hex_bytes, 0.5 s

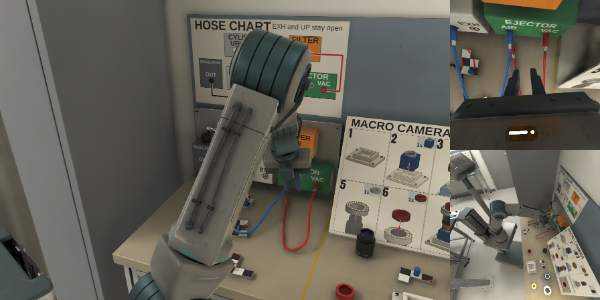R 157 545 906, 21 92 32, 95 -12 -28, 20. Base. Camera 1490, -2 43 90, 100 4 0

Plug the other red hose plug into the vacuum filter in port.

623722A6D9EB7BD808D10800800800
